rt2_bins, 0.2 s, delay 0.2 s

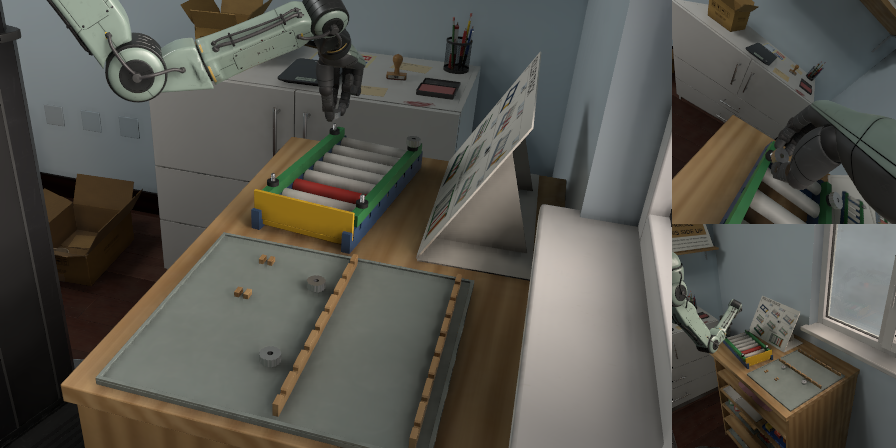R 394 504 124, -1 1 -100, -22 98 2, 20, tips 19 35 148, 31 75 150, 8 75 150, -13 51 67. Base. Camera 1153 -718 668, -45 74 -49, 84 54 4

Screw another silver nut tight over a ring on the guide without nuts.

0 127 129 126 128 128 128 242 128 128 128 128 128 128 128 128 128 128 128 128 128 128 128
